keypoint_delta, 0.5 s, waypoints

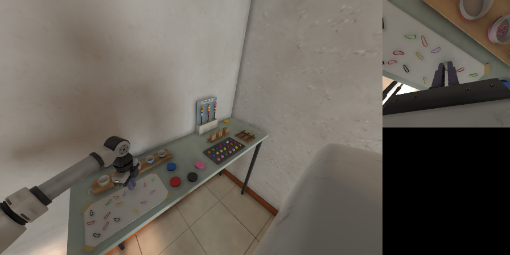R -264 514 358, 0 100 0, 13 0 99, 9. Base. Camera 551, 0 51 86, 100 0 0

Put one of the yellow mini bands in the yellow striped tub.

R396484526515499506484500492 B500500500
